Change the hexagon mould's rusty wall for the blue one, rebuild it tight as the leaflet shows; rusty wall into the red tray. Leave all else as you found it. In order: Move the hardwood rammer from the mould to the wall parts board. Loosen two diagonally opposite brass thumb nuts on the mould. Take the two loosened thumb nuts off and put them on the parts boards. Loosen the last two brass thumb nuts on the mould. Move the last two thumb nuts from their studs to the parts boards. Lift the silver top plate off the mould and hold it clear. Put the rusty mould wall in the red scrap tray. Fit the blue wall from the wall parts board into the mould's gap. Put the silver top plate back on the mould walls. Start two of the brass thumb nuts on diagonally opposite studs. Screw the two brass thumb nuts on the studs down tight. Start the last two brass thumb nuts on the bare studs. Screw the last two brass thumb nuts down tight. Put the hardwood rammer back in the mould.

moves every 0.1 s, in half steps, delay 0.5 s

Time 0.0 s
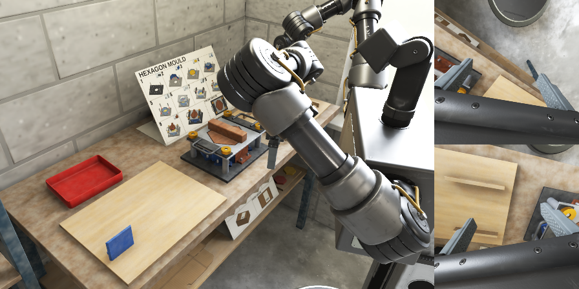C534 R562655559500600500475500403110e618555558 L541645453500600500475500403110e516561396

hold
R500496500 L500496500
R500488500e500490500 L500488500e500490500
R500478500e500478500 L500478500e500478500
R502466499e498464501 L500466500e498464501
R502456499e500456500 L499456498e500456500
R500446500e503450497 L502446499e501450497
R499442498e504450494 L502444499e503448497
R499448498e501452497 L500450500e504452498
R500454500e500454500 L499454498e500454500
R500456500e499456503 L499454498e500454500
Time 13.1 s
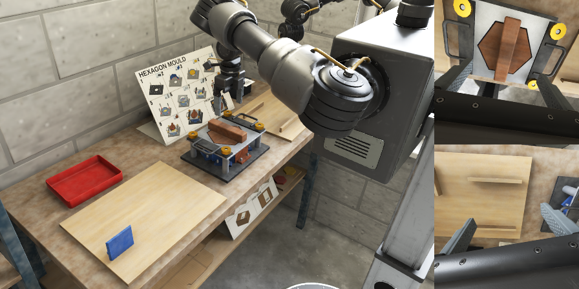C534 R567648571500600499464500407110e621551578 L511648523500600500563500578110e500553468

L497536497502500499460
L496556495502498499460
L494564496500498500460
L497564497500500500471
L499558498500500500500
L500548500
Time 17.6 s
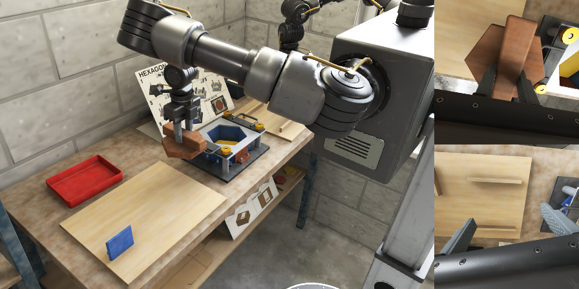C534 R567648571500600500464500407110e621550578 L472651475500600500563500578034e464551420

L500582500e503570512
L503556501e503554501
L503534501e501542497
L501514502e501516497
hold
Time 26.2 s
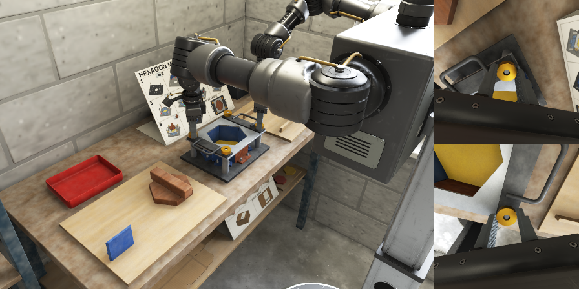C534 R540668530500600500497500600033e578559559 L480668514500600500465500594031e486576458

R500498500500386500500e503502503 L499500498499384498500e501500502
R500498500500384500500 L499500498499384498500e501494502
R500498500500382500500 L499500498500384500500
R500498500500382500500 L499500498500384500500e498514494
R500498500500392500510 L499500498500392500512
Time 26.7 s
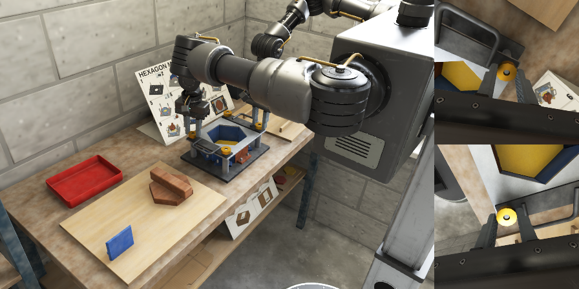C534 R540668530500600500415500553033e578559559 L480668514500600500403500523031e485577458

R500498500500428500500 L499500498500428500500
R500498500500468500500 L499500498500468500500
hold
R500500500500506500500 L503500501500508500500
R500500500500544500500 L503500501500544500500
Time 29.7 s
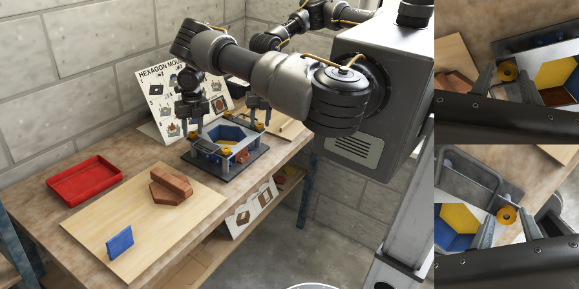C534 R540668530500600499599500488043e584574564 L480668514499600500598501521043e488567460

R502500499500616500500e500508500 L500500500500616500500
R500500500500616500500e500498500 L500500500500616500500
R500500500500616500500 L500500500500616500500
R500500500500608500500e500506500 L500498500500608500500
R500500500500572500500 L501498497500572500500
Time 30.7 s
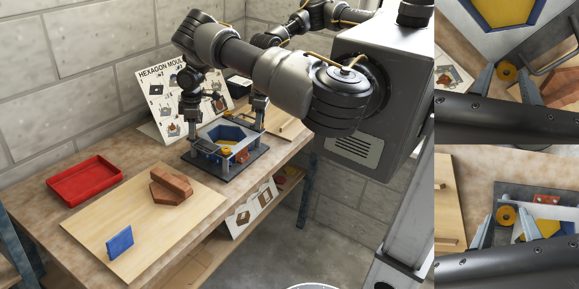C534 R540668530500600500453500412043e584574564 L480668514500600500484500401043e490563461

hold
L499500498500500500490
L499500498500500500490
L499500498500500500490
hold
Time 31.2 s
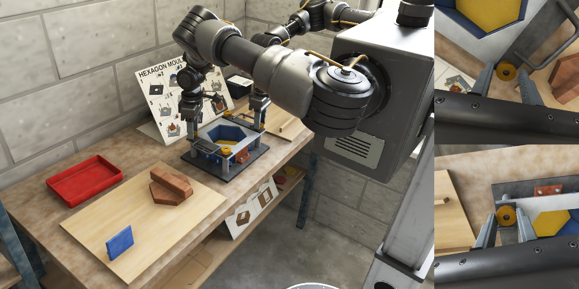C534 R540668530500600500447500415033e584574564 L480668514500600500477500403035e490563462

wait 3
R500498500500456500500 L499500498500456500500
R500498500500412500500 L499500498500412500500
R500498500500386500500 L499500498500386500500
R500498500500384500500e492476497 L499500498500384500500
R500498500500382500500 L499500498500382500500
R500498500500384500500 L499500498500382500500
R500498500500384500500e493476494 L499500498500382500500
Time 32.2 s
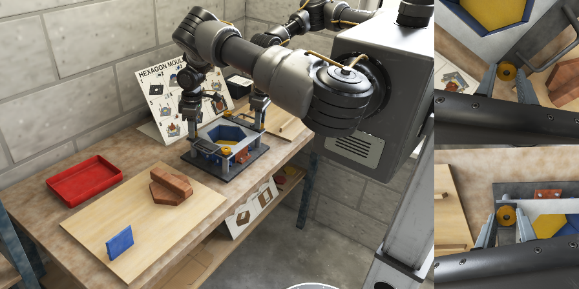C534 R540668530500600500473500404032e584573564 L480668514500600500504500400033e489564461

R500498500499382498500 L499500498500382500500
R500498500499384498500 L499500498500384500500
R500498500500384500500e490478491 L499500498500384500500
R500498500500384500500 L499500498500382500500
R500498500502384499500 L499500498500384500500e501510497
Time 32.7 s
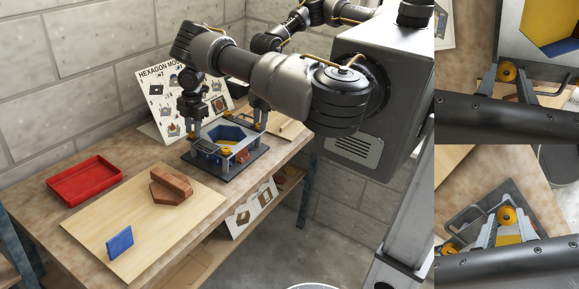C534 R540668530500600500565500424032e582568563 L480668514499600500586500448033e486571459

R500498500502382499500 L499500498500382500500e500502500
R500498500500382500500 L499500498500382500500e500494500
R500498500500384500500 L499500498500384500500e500494500
R500498500500384500500 L499500498500384500500
R500498500500382500500e496494495 L499500498500384500500e499500498
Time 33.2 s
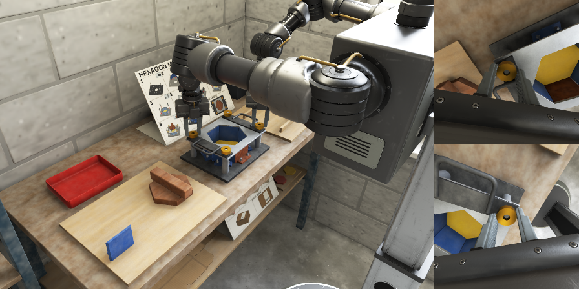C534 R540668530500600500599500511032e580563561 L480668514500600500590500543033e486577458

R500498500500384500500 L499500498500384500500e499498498
R500498500500386500500e503506503 L499500498500384500500e500494500
R500498500500384500500 L499500498500384500500e499500498
R500498500500384500500e503504503 L499500498500386500500e499498498
R500498500500384500500 L499500498500384500500
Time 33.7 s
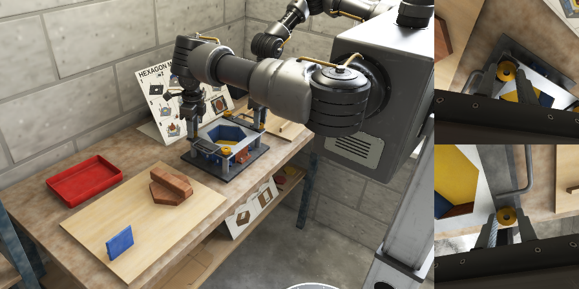C534 R540668530500600500544500590032e578559559 L480668514500600500513500599033e486576458

R500498500500384500500 L499500498500384500500e497504499
R500498500500382500500e503502503 L499500498500382500500e498500501
R500498500500382500500 L499500498500384500500e499492503
R500498500500384500500e503500503 L499500498498382501500e503496503
R500498500500386500500e500502500 L499500498498384501500e503500503
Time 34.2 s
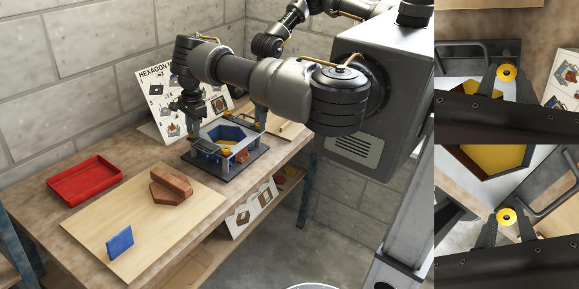C534 R540668530500600500451500587032e578559559 L480667514500600500425500567033e486576458

R500498500500384500500 L499500498500382500500e498504501
R500498500500384500500 L499500498500384500500e497506499
R500498500500390500511 L499500498500392500510
R500498500500428500500 L499500498500428500500
R499498498500468500500
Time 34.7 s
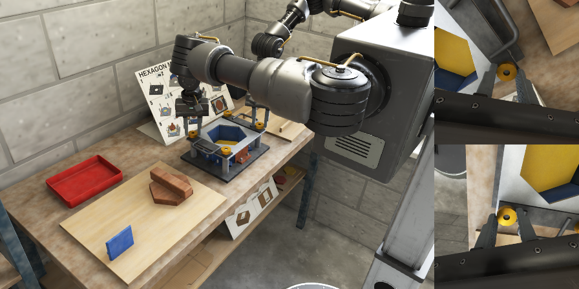C534 R540668530500600500400500507032e578559559 L480667514500600500404500474033e486576458

hold
R502500499500506500500 L501498502500508500500
R502500499500544500500 L501498502500544500500
R500500500500586500500 L500500500500586500500
R500500500500612500500 L502500499500610500500e502472506
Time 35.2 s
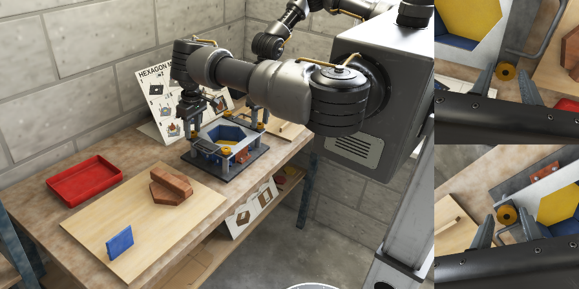C534 R540667530500600500420500439043e577556558 L480668514500600500445500417043e485578457

R500500500500616500500 L502500499500614500500
R500500500500616500500 L500498500500616500500
R500502500500616500500 L500500500500616500500
R500500500502616499500 L500500500500616500500
R500500500502616499500e504518505 L502500499500616500500
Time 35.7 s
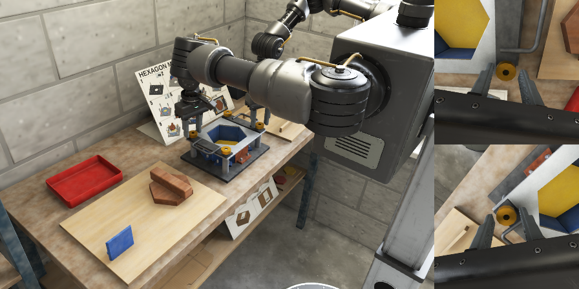C534 R540667530500600500402500482043e578559559 L480668514500600500413500451043e485576458

R500500500501616502500 L500498500500616500500
R502500499501616502500 L499498498500616500500e501490502
R502500499500616500500 L500498500500616500500e498502501
R500500500500616500500 L502500499500616500500
R500500500500616500500 L500500500500616500500e498504501
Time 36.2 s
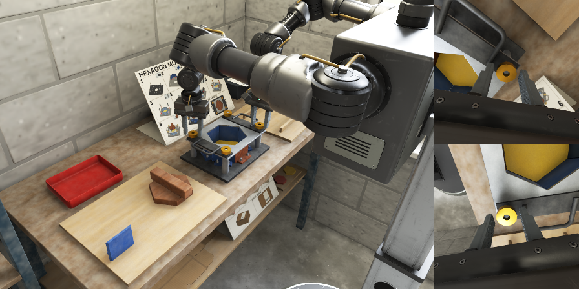C534 R540667530500600500430500572043e580564562 L480668514500600500411500545043e487569459

R500500500500614500500 L500500500500616500500
R499500498500616500500 L500502500500616500500e502502499
R499500498500616500500 L498498501500616500500e499498503
R502500499500616500500e503510501 L500500500500616500500e496504500
R500500500500616500500e499492498 L500500500500616500500e497504499
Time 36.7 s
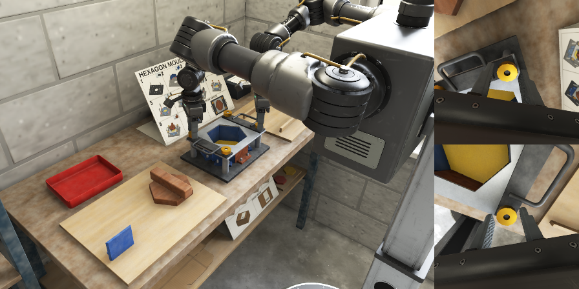C534 R540667530500600500521500598043e583570563 L480667514500600500489500599043e487568460

R500500500500616500500 L502500499500616500500
R500498500500616500500e500502500 L500500500500614500500e500498500
R502500499500618500500e497496499 L500498500500618500500e497500499
R500500500500616500500 L502500499500616500500e495502498
R499500498500614500500 L499500498500616500500e497496499
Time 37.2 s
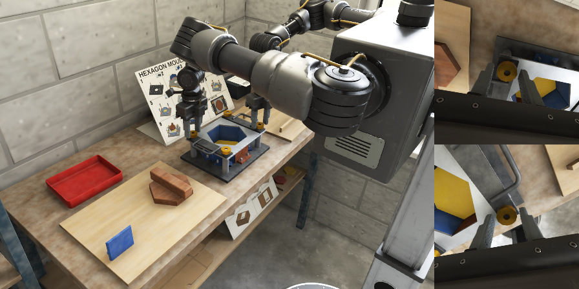C534 R541668530500600500593500536043e584573564 L480668514500600500577500564043e487568460

R500500500499616498500e500500500 L499500498500616500500e497498499
R500500500500616500500 L500500500499616498500e501500502
R500498500500614500500 L500498500499614498500e498504501
R502500499500616500500e500502500 L500500500500616500500
R501500502500616500500e497490499 L500500500500616500500
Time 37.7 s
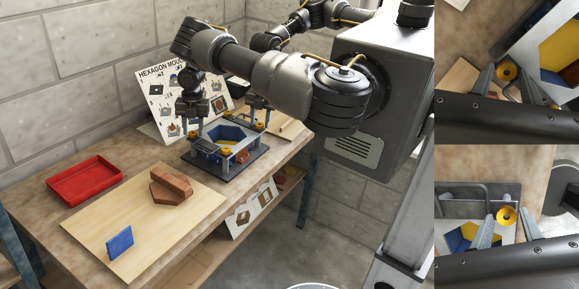C534 R540667530500600500582500442043e584573564 L480667514499600500596501471043e487568460

R500500500500616500500 L500500500500616500500
R499500498500610500500 L502500499500610500500
R500498500500572500500 L500498500500572500500
R500500500500532500500 L500498500500530500500
hold
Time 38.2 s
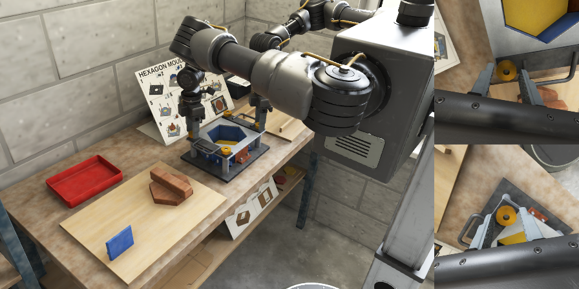C534 R540667530500600500497500400043e584573564 L480667514500600500529500404043e488566460

R499500498500500500460 L500500500500500500460
R499498498500498500460 L500500500500500500460
R500498500500498500460 L502500499500500500460
L501500497500498500490
L501500497500498500490
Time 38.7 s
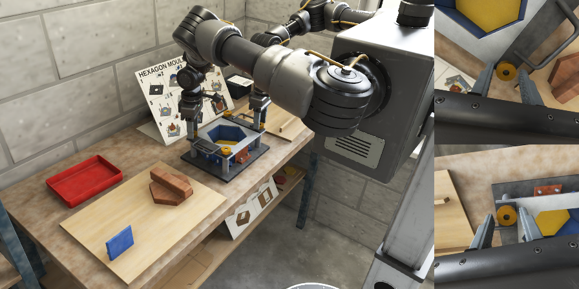C534 R540668530500600500447500415043e585575565 L480667514500600500477500403043e489563461

L501500497500500500490
hold
hold
hold
hold
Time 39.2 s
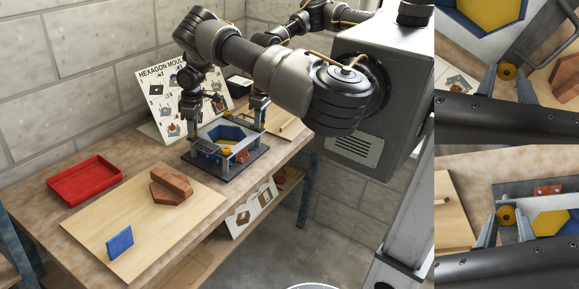C534 R540668530500600500448500415031e584575564 L480667514500600500478500403032e490563462

R500498500500456500500 L501500497500456500500
R500498500500412500500e492480497 L501500497500412500500
R500498500500386500500 L501500497500384500500
R500498500500384500500 L501500497500382500500
R500498500500384500500 L499500498502382499500
R500498500500382500500e492476497 L499500498502384499500
R500498500500382500500 L500500500500384500500
R500498500500382500500 L500500500500384500500
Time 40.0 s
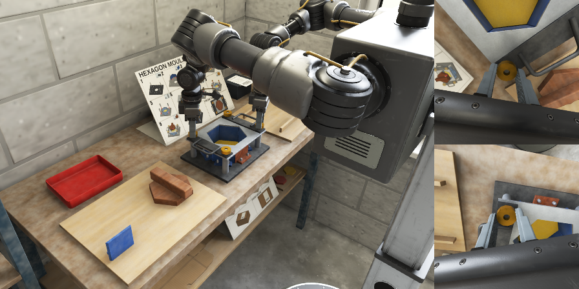C534 R540667530500600500491500400031e584572564 L480667514500600500523500403032e488566460

R500498500500382500500e490474491 L500500500500382500500
R500498500500384500500 L500500500500384500500
R500498500500382500500 L499500498500384500500e497518497
R500498500500384500500 L499500498500384500500e498504496
R500498500500384500500 L499500498500384500500
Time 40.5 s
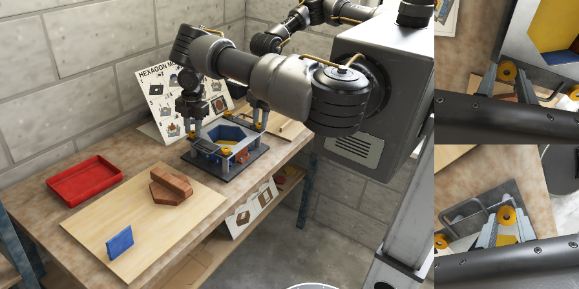C534 R540667530500600500578500438031e582568563 L480667514500600500594500466032e486572459

R500498500500386500500 L497500499500384500500e499502498
R500498500500384500500e488474487 L497500499500384500500e500496500
R500498500500384500500 L497500499500386500500e500492500
R500498500502384499500e497496497 L497500499500386500500
R500498500502384499500 L497500499498384501500e503500503
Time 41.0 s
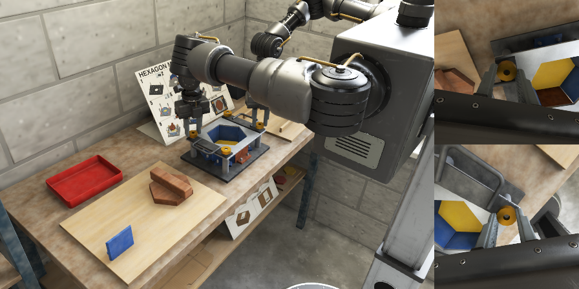C534 R540667530500600500595500531031e580562561 L480667514500600500580500560032e485576458

R500498500500386500500e501502502 L497500499498384501500e503498501
R500498500500384500500e497498499 L497500499498384501500e503496503
R500498500500384500500 L497500497498384501500e503498501
R500498500500384500500e500500500 L498500496498384501500e501496502
R500498500502386499500 L498500496498386501500
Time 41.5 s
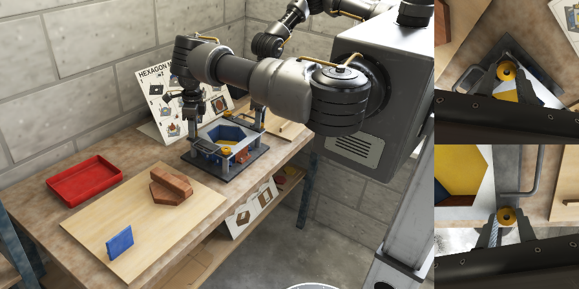C534 R540667530500600500526500596031e578559559 L480667514501600500494500600032e485576458

R500498500500386500500e500498500 L498500496498386501500e501502502
R500498500500384500500e503502501 L498500496500384500500e498500501
R500498500500382500500 L498500496500382500500e498494501
R500498500500384500500e500502500 L498500496500384500500e497498499
R500498500500384500500e501502502 L498500496500386500500e497498499
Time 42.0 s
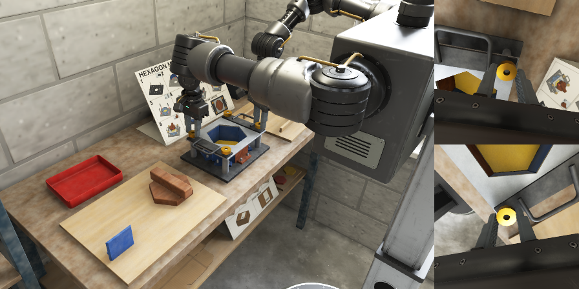C534 R540667530500600500434500575031e578558559 L480667515500600500413500550032e485576458

R500498500500384500500 L498500496499384498500
R500498500500392500512 L501500497499392498511
R500498500500428500500 L501500497499428498500
L501500497500468500500
hold
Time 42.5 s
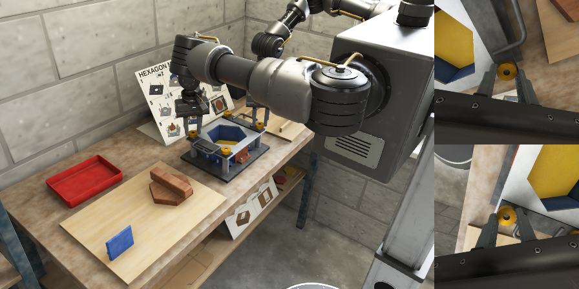C534 R540667530500600500401500486031e578558559 L480667515500600501411500455032e485576458

R501500497500506500500 L502498499500508500500
R501500497500544500500 L500500500500544500500
R500502500500584500500 L500500500500586500500e500480506
R500502500500610500500 L500500500500612500500
R501500502500616500500 L501500502500616500500
